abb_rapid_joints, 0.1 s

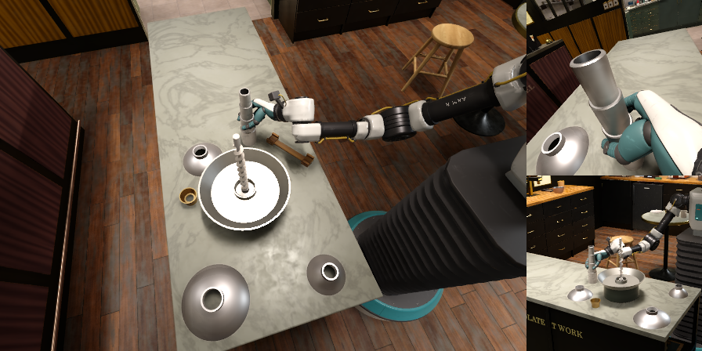R joints 24 25 75 -17 -49 112, 619 -507 887, 79 5 -62, 6 -100 0, 28, tips 16 25 124, 24 64 124, 6 73 125, -10 41 61, -21 40 55. Torso joints 329. Base. Camera 689 74 1537, -11 -48 -87, -97 25 -1
MoveAbsJ [23.7,24.6,75.0,-17.1,-49.0,112.0], vmax, fine, tool0;
g_MoveTo 28.5;
Set_thumb [16.2,24.8,123.8];
Set_index [23.7,64.1,124.5];
Set_middle [6.4,72.6,124.8];
Set_ring [-9.7,40.5,61.2];
Set_little [-20.6,39.6,55.3];
Set_torso [328.7];
Set_base [0.0,0.0,0.0];

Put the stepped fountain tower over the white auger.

MoveAbsJ [23.7,24.7,75.2,-17.0,-49.2,111.9], vmax, fine, tool0;
g_MoveTo 14.0;
Set_thumb [16.1,44.8,118.8];
Set_index [22.8,57.1,122.5];
Set_middle [6.0,63.7,121.9];
Set_ring [-9.7,40.4,59.0];
Set_little [-20.6,39.6,53.3];
Set_base [0.0,-0.1,0.0];
